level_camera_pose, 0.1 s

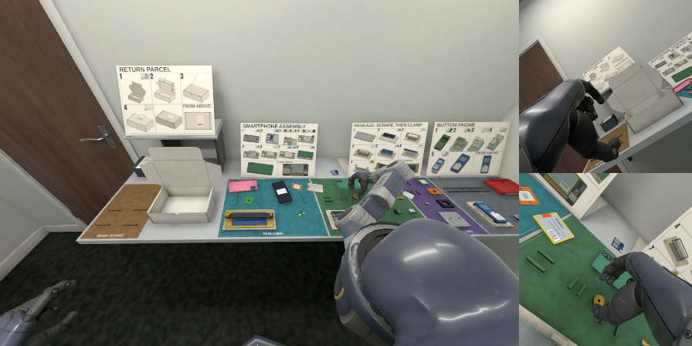R 462 603 583, -1 100 0, -17 0 99, 41, tips 15 19 124, 24 75 125, 6 75 125, -10 40 66, -22 39 60. L -442 490 119, 11 57 81, -8 82 -57, 42, tips 15 -8 118, 15 -86 119, 7 -44 74, -10 -40 66, -21 -39 60. Base. Head -30 40. Camera 664, 0 65 76, 100 0 0
R616651396499600500483500599041t500500500i500500500m500500500r500500500l500500500 L390623280511557581492582443042t500500500i500500500m500500500r500500500l500500500 B500500500 E500500

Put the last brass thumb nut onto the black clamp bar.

R620651397500600500481500598040t499501500r500501500l501500500 L390623280512557581492582443042 E501500
